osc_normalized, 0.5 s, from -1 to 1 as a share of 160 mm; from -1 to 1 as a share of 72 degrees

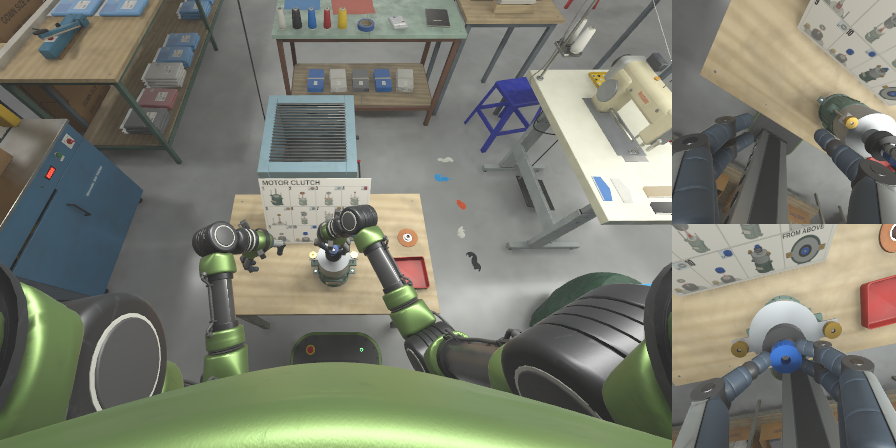R 429 11 989, 0 -1 -100, -12 -99 1, 24, tips 0 -21 144, 12 20 146, -12 20 146. L 377 213 1039, 0 0 -100, 50 -87 0, 66, tips 0 42 145, 12 -41 147, -12 -41 147. Base. Head 0 63. Camera 96 1 1824, 45 0 -89, 0 -100 0

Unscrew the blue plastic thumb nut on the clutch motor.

[-0.007, -0.003, 0.009, -0.002, -0.001, 0.571, 0.86, 0.000, 0.000, 0.000, 0.000, 0.000, 0.000, 0.000, 0.000, 0.000, 0.000, 0.000, 0.000, 0.000, 0.000, 0.000, -0.05, 0.000, 0.000, 0.000, 0.000, 0.000, 0.000, 0.000, 0.000, 0.000, 0.000, 0.000, 0.000, 0.000, 0.000]
